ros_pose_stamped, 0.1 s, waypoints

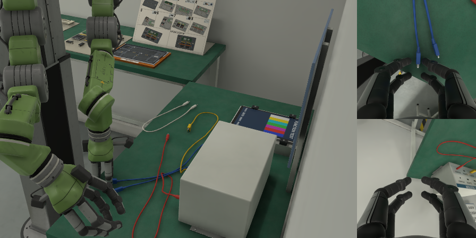R 541 -524 192, 62 25 -75, -37 93 0, 20, tips 18 -18 147, 18 18 147, -18 18 147, -18 -18 147. L 340 -266 20, 0 0 -100, 50 -87 0, 20, tips 18 18 146, 18 -18 146, -18 -18 146, -18 18 146. Base. Camera 859 -959 769, -32 78 -54, 91 40 3
right_pose: {position: {x: 0.5409, y: -0.5244, z: 0.1918}, orientation: {x: -0.178, y: 0.917, z: 0.069, w: 0.350}}
right_gripper: {position: 0.0197}
right_thumb: {thumb_x: 0.0182, thumb_y: -0.0177, thumb_z: 0.1465}
right_index: {index_x: 0.0184, index_y: 0.0180, index_z: 0.1466}
right_middle: {middle_x: -0.0184, middle_y: 0.0179, middle_z: 0.1466}
right_ring: {ring_x: -0.0184, ring_y: -0.0178, ring_z: 0.1469}
left_pose: {position: {x: 0.3399, y: -0.2658, z: 0.0198}, orientation: {x: 0.966, y: 0.257, z: 0.002, w: 0.002}}
left_gripper: {position: 0.0203}
left_thumb: {thumb_x: 0.0185, thumb_y: 0.0181, thumb_z: 0.1464}
left_index: {index_x: 0.0184, index_y: -0.0183, index_z: 0.1465}
left_middle: {middle_x: -0.0184, middle_y: -0.0181, middle_z: 0.1464}
left_ring: {ring_x: -0.0184, ring_y: 0.0179, ring_z: 0.1464}
base: {forward: 0.0000, left: 0.0000, turn_left: 0.000}

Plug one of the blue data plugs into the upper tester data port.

right_pose: {position: {x: 0.5407, y: -0.5253, z: 0.1919}, orientation: {x: -0.176, y: 0.919, z: 0.067, w: 0.348}}
right_gripper: {position: 0.0200}
right_index: {index_x: 0.0184, index_y: 0.0184, index_z: 0.1468}
right_middle: {middle_x: -0.0184, middle_y: 0.0182, middle_z: 0.1469}
right_ring: {ring_x: -0.0184, ring_y: -0.0181, ring_z: 0.1470}
left_pose: {position: {x: 0.3398, y: -0.2661, z: 0.0200}, orientation: {x: 0.964, y: 0.265, z: 0.000, w: 0.001}}
left_gripper: {position: 0.0176}
left_thumb: {thumb_x: 0.0185, thumb_y: 0.0161, thumb_z: 0.1463}
left_index: {index_x: 0.0184, index_y: -0.0153, index_z: 0.1465}
left_middle: {middle_x: -0.0184, middle_y: -0.0161, middle_z: 0.1464}
left_ring: {ring_x: -0.0184, ring_y: 0.0159, ring_z: 0.1464}
base: {forward: 0.0004, left: 0.0000, turn_left: 0.001}
